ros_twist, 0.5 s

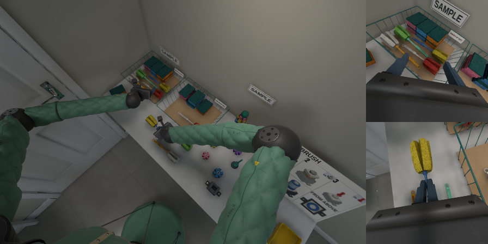R 672 182 78, 23 60 -77, 93 -36 0, 6. L 868 365 150, 80 18 -58, 22 -98 0, 88. Base. Camera 400 -142 1040, 36 20 -91, 43 -90 -3

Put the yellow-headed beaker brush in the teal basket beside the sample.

right_twist: {linear: {x: 0.041, y: -0.027, z: 0.058}, angular: {x: 0.00, y: -0.01, z: -0.57}}
right_gripper: {position: 0.000}
left_twist: {linear: {x: -0.043, y: 0.128, z: 0.000}, angular: {x: 0.01, y: -0.02, z: 0.44}}
left_gripper: {position: 0.110}
cmd_vel: {linear: {x: 0.000, y: 0.000}, angular: {z: 0.000}}
